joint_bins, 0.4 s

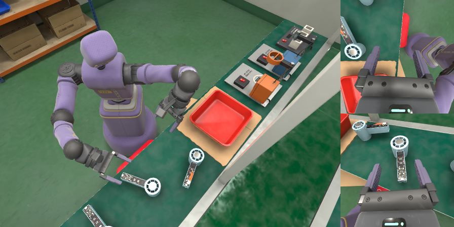R joints 101 1 -48 54 -93 56 -30, 565 131 98, 32 87 -37, 94 -34 0, 68. L joints -24 124 84 62 -58 110 -25, 422 278 193, 26 -40 -88, -73 -68 10, 68. Torso joints 64. Camera 753 273 778, -53 4 -85, 3 100 2

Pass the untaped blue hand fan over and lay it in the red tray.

111 114 126 103 131 111 98 217 128 128 128 128 128 128 128 255 128
